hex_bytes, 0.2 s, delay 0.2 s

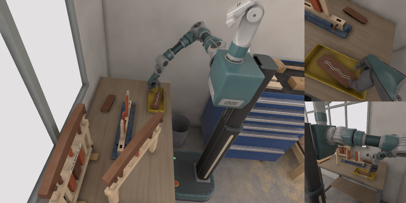R 111 910 1040, 39 88 -28, -91 42 4, 19, tips 16 23 124, 15 70 125, 7 44 72, -10 40 65, -22 39 59. Base. Camera 951, 6 70 71, 100 -9 0

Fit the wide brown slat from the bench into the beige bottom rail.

7FA8147EE800800800A777F47688017FF88A802800800800800800800800800800800800800
